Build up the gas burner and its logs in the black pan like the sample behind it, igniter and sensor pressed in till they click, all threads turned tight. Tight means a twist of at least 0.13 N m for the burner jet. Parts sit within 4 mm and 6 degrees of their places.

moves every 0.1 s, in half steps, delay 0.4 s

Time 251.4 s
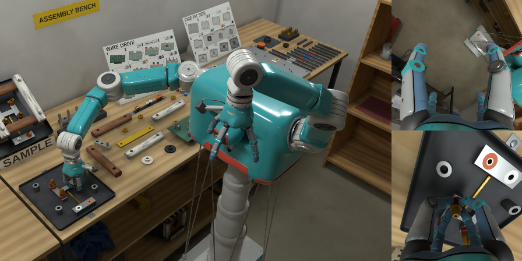C539 R405800534500600500415500447018t500483623i514500624m500514624r484500624e432727599 L536668449499600500427499568126t500573623i573500623m500427623r427500623e597651467

R502496501499600502500t500520487
R502496501500604500500
R502496501500606500500
R502496501500604500500
R502496501500604500500
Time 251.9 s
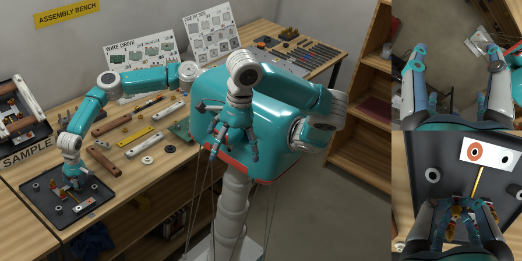C539 R405800534500600500401500486014t500485622i513500623m500513623r485500623e432726598 L536668449499600500427500568126t500573623i573500623m500427623r427500623e597651467

R503496499500604500500
R503496499499604502500
R503496499499606502500
R503496499500604500500
R501496498500604500500
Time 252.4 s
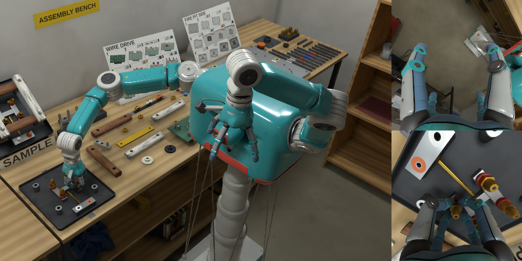C539 R405800534500600500434500575014t500485622i513500623m500513623r485500623e432726599 L536668449499600500427500568126t500573623i573500623m500427623r427500623e597651467

R501496498500604500500
R501496498499606502500
R501496498499604502500
R501496498499604502500
R501498498500604500500
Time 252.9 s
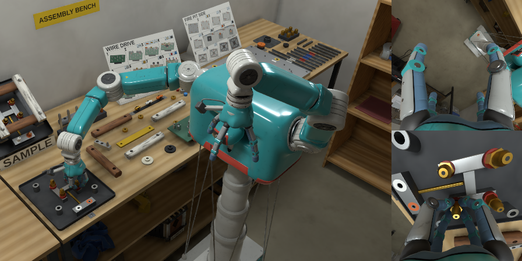C539 R405800534501600500527500596014t500485622i513500623m500513623r485500623e432727599 L536668449499600500427500568126t500573623i573500623m500427623r427500623e597651467

R499498497500604500500e501494494
R499496497499606502500
R499496497499606502500
R498498499499606502500
R498498499500600500500
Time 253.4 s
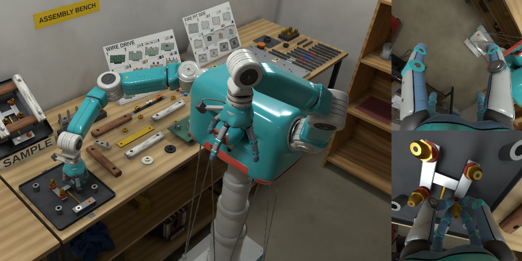C539 R405801534501600500595499530014t500485622i513500623m500513623r486500623e432727599 L536668449499600500427500568126t500573623i573500623m500427623r427500623e597651467

R498498499500568500500
Rt500520488i471500479m500470478
hold
hold
Rt500511494i482500489m500482489r518500490
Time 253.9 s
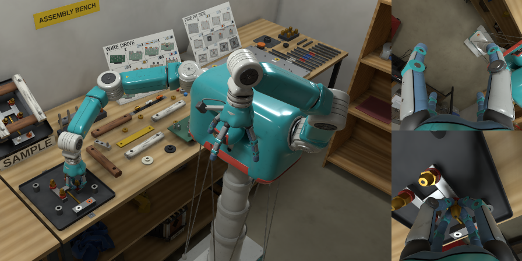C539 R406800534501600499581499442015t500485622i512500623m500513623r485500623e432726599 L536668449499600500427499568126t500573623i573500623m500427623r427500623e597650467

Rt500501499i498500499m500498499r502500499
Rt500499500i501500500m500501500r499500500
Rt500498500i502500500m500502500r497500500
Rt500497500i502500500m500503500r496500500
Rt500494500i507500499m500507499r494500500
Ri507500499
Rt500497501
Ri502500500
